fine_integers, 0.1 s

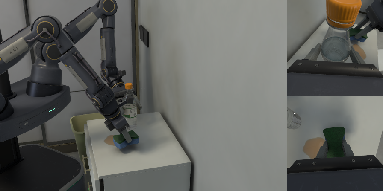R 494 149 534, 20 35 -91, 87 -49 0, 40. L 422 301 577, 78 -38 -50, -44 -90 0, 82. Camera 1215 -892 1291, -47 78 -41, 86 52 -1
49351,14860,53413,-24870,-14630,-5269,4048,42215,30076,57664,24697,-5704,14312,8165

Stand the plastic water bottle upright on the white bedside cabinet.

49347,14841,53410,-24869,-14630,-5268,3803,42197,30105,57279,24723,-5688,14288,8165
